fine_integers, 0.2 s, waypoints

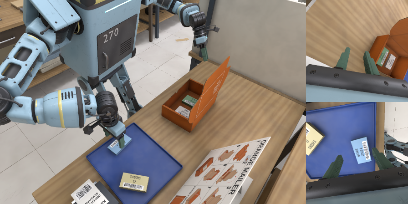R 327 -329 874, 0 0 -100, -100 9 0, 76. L 408 337 930, 49 -17 -86, 24 -92 32, 36. Base. Camera 720 -615 1582, -40 56 -73, 82 58 0
32739,-32933,87429,-21134,23219,-53,7630,40813,33656,93032,27662,4618,6848,3582,0,0,0

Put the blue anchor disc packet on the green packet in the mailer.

32263,-32113,84629,-21436,22939,-53,6830,40819,33658,93028,27660,4619,6848,3582,-1,-3,0
